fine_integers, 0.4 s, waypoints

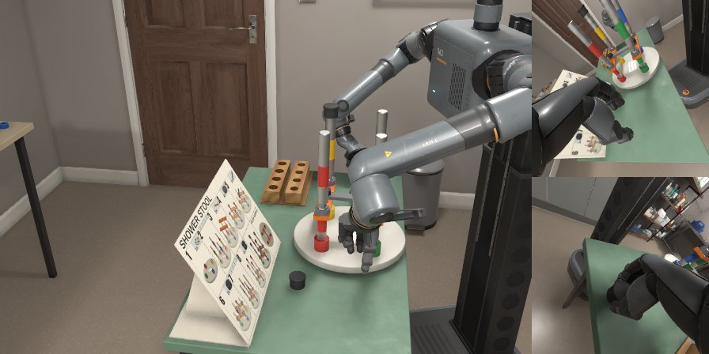R 250 -362 30, 1 -1 -100, -51 86 -1, 30, tips 15 23 123, 26 69 124, 6 69 124, -13 40 62. L 480 400 232, 0 0 -100, -1 100 0, 49, tips 17 -14 124, 26 -79 125, 6 -80 124, -13 -41 67. Base. Camera 800 1314 916, -12 -88 -46, -99 15 -3
25016,-36234,3020,-8292,30250,-148,3007,1519,2260,12322,2556,6925,12432,560,6910,12438,-1321,4026,6165,48029,40040,23187,144,-31407,-50,4878,1655,-1415,12361,2649,-7932,12495,560,-7955,12426,-1314,-4062,6676,0,0,0

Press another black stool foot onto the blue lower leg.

28102,-33427,10300,-8911,30121,-151,1509,2054,5126,11433,2454,5314,12056,560,5487,11961,-1325,4127,5776,48040,40068,23202,145,-31409,-47,4872,1684,-1441,12348,2636,-7903,12498,560,-7961,12422,-1344,-4043,6647,4,-1,3
